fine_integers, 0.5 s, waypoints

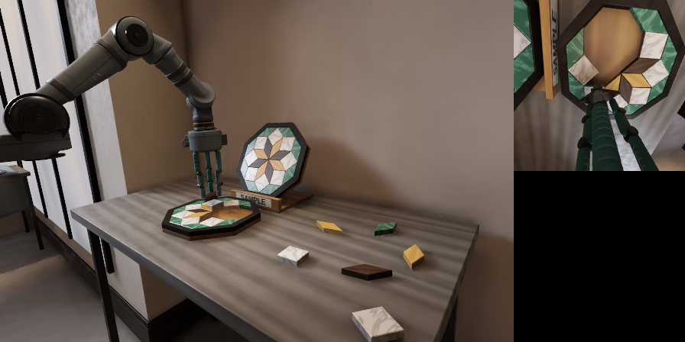R 610 -99 69, 1 0 -100, -61 -79 0, 41. Base. Camera 76 -834 317, 70 68 -21, 69 -72 -6
60953,-9910,6893,-29752,10056,-86,4118,0,0,0

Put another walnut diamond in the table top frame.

60493,-12931,5735,-30283,8388,-145,3829,0,4,0
